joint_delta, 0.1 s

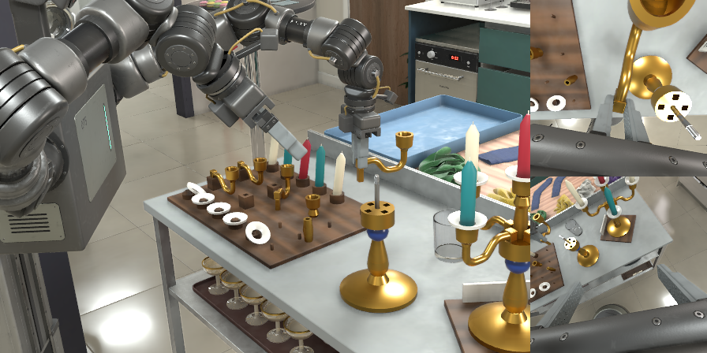R joints 146 54 -105 121 -69 18 144, 498 -276 525, 55 30 -78, 39 -92 -8, 110. L joints 111 12 -126 61 -74 34 -23, 649 230 275, -2 1 -100, 35 -94 -2, 17. Torso joints 921. Camera 541 -1300 889, -6 92 -39, 100 4 -7

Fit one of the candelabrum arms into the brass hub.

R501500501500499502500500 L481401462364496566527493 T499
